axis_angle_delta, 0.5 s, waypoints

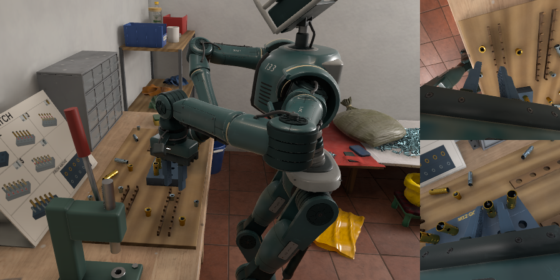R 448 24 67, 80 -21 -56, -26 -97 0, 26. L 368 337 133, -1 0 -100, 90 -44 0, 32. Base. Camera 252 1066 598, 4 -90 -42, -100 -5 3

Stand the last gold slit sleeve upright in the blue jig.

right position: -2.7 -4.6 3.6; rotation: 0.22 0.97 -0.09 5.3
left position: 8.4 -6.7 -2.1; rotation: -0.02 0.06 1.00 1.5
